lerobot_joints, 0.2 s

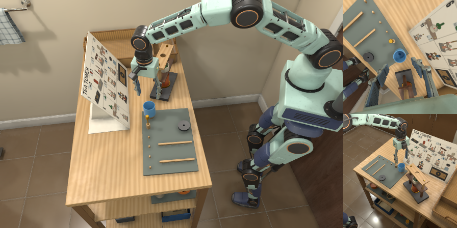R joints -26 56 -18 66 17 61 94, 637 178 168, 0 -1 -100, 100 6 0, 76. Torso joints 441. Base. Camera 308 851 969, 19 -58 -79, -95 -31 0
{"j1.pos": -26.0, "j2.pos": 56.0, "j3.pos": -18.0, "j4.pos": 65.5, "j5.pos": 16.6, "j6.pos": 61.1, "j7.pos": 93.8, "grip.pos": 55, "t1.pos": 440.8, "forward.pos": 0.0, "left.pos": 0.0, "turn_left.pos": 0.0}

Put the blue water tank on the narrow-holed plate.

{"j1.pos": -26.0, "j2.pos": 58.4, "j3.pos": -17.4, "j4.pos": 66.0, "j5.pos": 17.2, "j6.pos": 57.9, "j7.pos": 93.8, "grip.pos": 55, "t1.pos": 440.9, "forward.pos": 0.0, "left.pos": 0.0, "turn_left.pos": 0.0}
